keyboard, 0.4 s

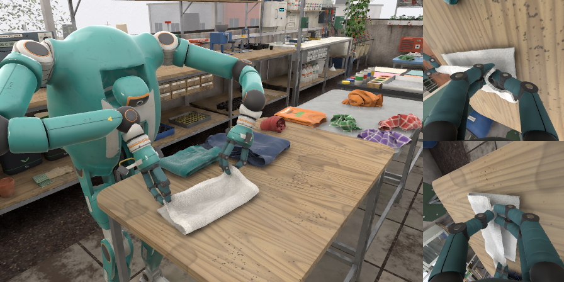R -128 459 689, 44 84 -33, -49 53 69, 0, tips 0 -7 144, 12 8 145, -12 8 145. L 51 464 842, -35 87 -36, 81 47 35, 0, tips 0 5 142, 12 -5 145, -12 -8 145. Base. Camera 1317, 0 39 92, 100 1 0

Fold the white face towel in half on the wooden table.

R> a4 f12 w4 k1 l1 L> a4 f10 w5
